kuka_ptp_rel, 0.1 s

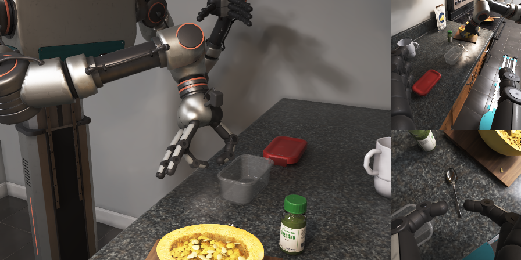R joints 70 12 -67 82 -142 96 -20, 663 -31 1035, 49 -11 -86, -21 -98 0, 20, tips 0 -20 129, 23 102 129, 0 18 131, -23 102 129. L joints -15 39 75 135 -64 90 -114, 293 386 1285, 73 -61 -29, -65 -75 -5, 126, tips 0 76 145, 23 -74 147, 0 -74 147, -23 -74 147. Torso joints 788. Base. Camera 1180 -570 1365, -69 65 -32, 68 73 1

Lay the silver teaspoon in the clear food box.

R: PTP_REL {A1 -0.31, A2 -0.43, A3 0.39, A4 -1.66, A5 0.96, A6 0.06, A7 -0.47}
R: GRIP(20.4)
